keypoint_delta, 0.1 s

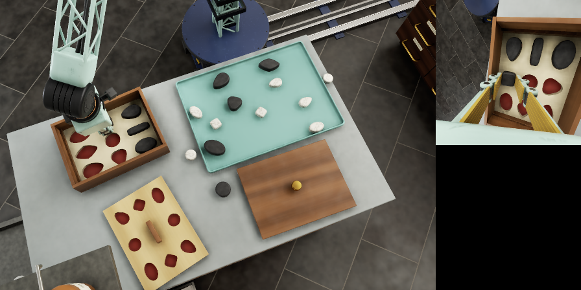R -378 1033 442, -11 97 23, 42 26 -87, 41. Camera 1083, -2 94 33, 100 2 0

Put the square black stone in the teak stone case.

R500500500494496513506504487
